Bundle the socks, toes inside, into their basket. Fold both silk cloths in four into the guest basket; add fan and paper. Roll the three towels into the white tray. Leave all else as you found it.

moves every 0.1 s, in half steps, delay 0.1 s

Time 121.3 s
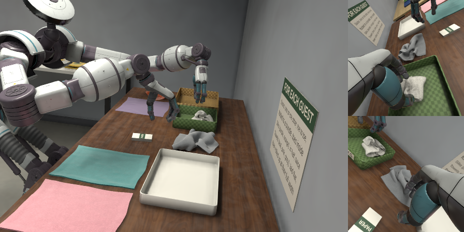C521 R499623575500600500599500517050t521523653i530593654m506593654e383599506 L543623659500600501478499597045t522475653i530410654m506409654e457605750

L473490521500464500500
L474490522500464500500e478502557
L476488521500464500500
L475488524498464501500
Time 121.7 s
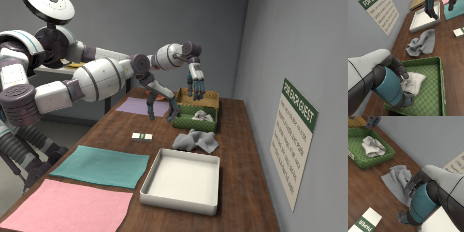C521 R499623575500600500599500517050t521523653i530593654m506593654e383599506 L538620664500600500453500588045t522475653i530410654m506409654e453606761

L474490522498464501500
L474492522500464500500
L476492521500466500500
L484494512500478500500
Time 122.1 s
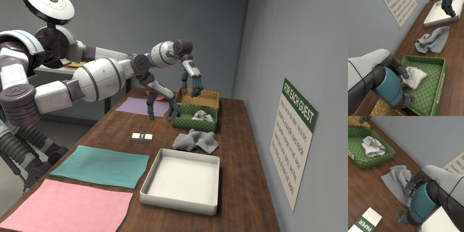C521 R499623575500600500599500517050t521523653i530593654m506593654e383599506 L534619668500600500434500576045t522475653i530410654m506409654e450607768

hold
hold
hold
L511504489500494500500t500499500i500501500m500502500
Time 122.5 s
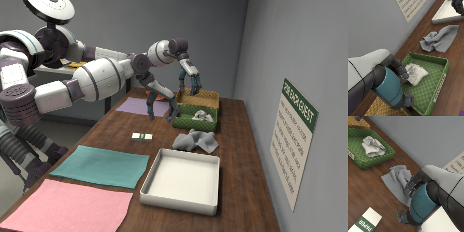C521 R499623575500600500599500517050t521523653i530593654m506593654e383599506 L531618669500600500427500569045t522475653i530410654m506409654e449607770

L524508479499486498500t500495500i500505500m500505500
L530514470498484497500t500492500i500508500m500508500
L531514471499484496500t499490500i500510500m500505500
L528514471499484496500t499496500i500505500m500505500
